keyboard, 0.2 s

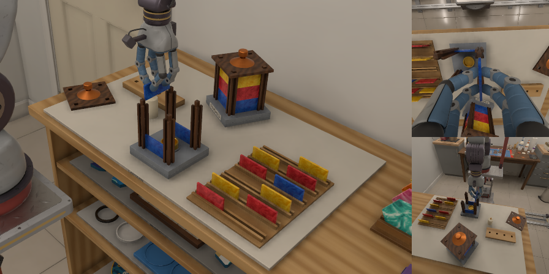R -87 563 1033, -1 100 0, -72 0 69, 0, tips 19 -8 147, 18 8 147, -18 8 146, -18 -7 146. Camera 1624, 3 57 82, 100 -5 0

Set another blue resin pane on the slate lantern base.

> f17
